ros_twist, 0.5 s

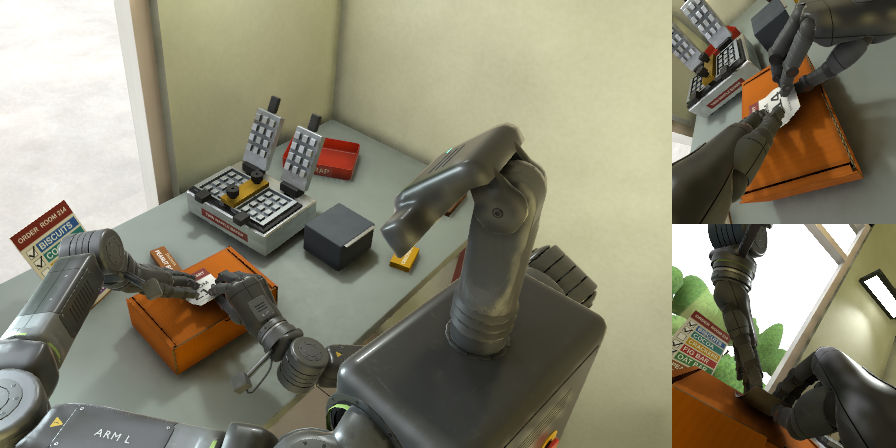R 496 32 103, 88 2 -48, 48 -2 88, 0, tips 15 39 124, 22 52 126, 5 53 124, -12 47 121, -27 50 109. L 537 141 74, -4 13 -99, -28 95 14, 31, tips 56 -104 74, 27 -144 96, 5 -157 97, -18 -145 97, -40 -123 85. Base. Camera -142 413 870, 53 -57 -63, -68 -73 8

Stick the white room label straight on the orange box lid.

right_twist: {linear: {x: 0.000, y: 0.000, z: 0.000}, angular: {x: 0.00, y: 0.00, z: 0.00}}
right_gripper: {position: 0.023}
right_thumb: {thumb_x: -0.001, thumb_y: -0.026, thumb_z: 0.000}
right_index: {index_x: 0.000, index_y: 0.019, index_z: 0.000}
right_middle: {middle_x: 0.000, middle_y: 0.018, middle_z: 0.000}
right_ring: {ring_x: 0.000, ring_y: 0.030, ring_z: 0.002}
right_little: {little_x: -0.002, little_y: 0.028, little_z: 0.000}
left_twist: {linear: {x: 0.000, y: 0.000, z: 0.000}, angular: {x: 0.00, y: 0.00, z: 0.00}}
left_gripper: {position: 0.016}
left_thumb: {thumb_x: 0.000, thumb_y: 0.000, thumb_z: 0.000}
left_index: {index_x: 0.000, index_y: 0.000, index_z: 0.000}
left_middle: {middle_x: 0.001, middle_y: 0.007, middle_z: 0.005}
left_ring: {ring_x: 0.000, ring_y: 0.000, ring_z: 0.000}
left_little: {little_x: 0.000, little_y: 0.000, little_z: 0.000}
cmd_vel: {linear: {x: 0.000, y: 0.000}, angular: {z: 0.000}}
